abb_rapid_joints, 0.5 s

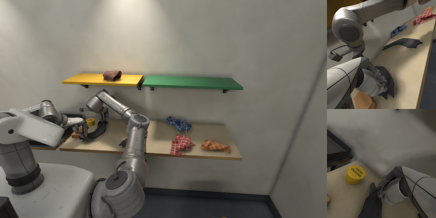R joints 89 16 -54 58 -137 77 -128, 773 115 38, 13 1 -99, 99 7 13, 0, tips 19 52 131, 26 62 136, 7 59 135, -11 55 131. L joints 67 72 -51 115 -104 55 -153, 586 156 44, 15 -11 -98, -80 57 -19, 0, tips 17 -42 135, 26 -54 136, 6 -54 135, -12 -52 132. Torso joints 499. Base. Camera -238 -360 622, 91 4 -42, 5 -100 2
T_ROB_R: MoveAbsJ [88.5,16.4,-54.3,58.4,-136.7,76.8,-127.6], vmax, fine, tool0;
T_ROB_R: g_MoveTo 0.0;
T_ROB_R: Set_thumb [19.1,52.0,130.5];
T_ROB_R: Set_index [25.8,62.5,135.6];
T_ROB_R: Set_middle [6.5,59.0,134.9];
T_ROB_R: Set_ring [-11.0,55.0,131.3];
T_ROB_L: MoveAbsJ [66.7,72.1,-51.0,114.6,-104.4,54.8,-153.3], vmax, fine, tool0;
T_ROB_L: g_MoveTo 0.0;
T_ROB_L: Set_thumb [17.0,-42.0,135.1];
T_ROB_L: Set_index [25.5,-54.2,135.7];
T_ROB_L: Set_middle [6.3,-53.7,134.7];
T_ROB_L: Set_ring [-11.5,-52.0,131.7];
Set_torso [499.5];
Set_base [0.0,0.0,0.0];

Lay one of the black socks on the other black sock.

T_ROB_R: MoveAbsJ [89.0,20.7,-56.1,68.9,-139.4,81.8,-119.3], vmax, fine, tool0;
T_ROB_R: Set_thumb [21.1,76.0,117.5];
T_ROB_R: Set_index [21.1,39.9,125.9];
T_ROB_R: Set_middle [6.2,48.8,130.4];
T_ROB_R: Set_ring [-11.0,53.9,131.3];
T_ROB_L: MoveAbsJ [64.6,74.2,-47.1,122.2,-112.2,50.3,-144.0], vmax, fine, tool0;
T_ROB_L: Set_thumb [21.9,-81.1,115.3];
T_ROB_L: Set_index [19.0,-31.2,124.8];
T_ROB_L: Set_middle [5.6,-44.3,129.5];
T_ROB_L: Set_ring [-11.5,-51.9,131.7];
Set_base [-0.2,0.0,0.0];
